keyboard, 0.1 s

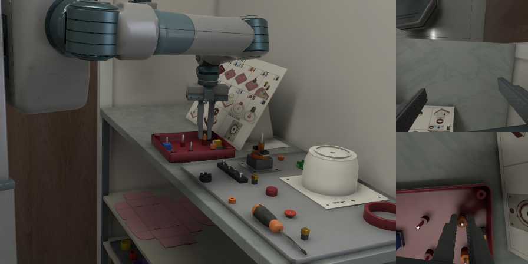R 49 514 1710, 0 100 0, 99 0 14, 17. L -189 287 1993, 0 100 0, -59 0 81, 128. Base. Camera 554, 2 28 96, 100 -5 0

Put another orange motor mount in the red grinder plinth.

R> d1 f2 s1 x5
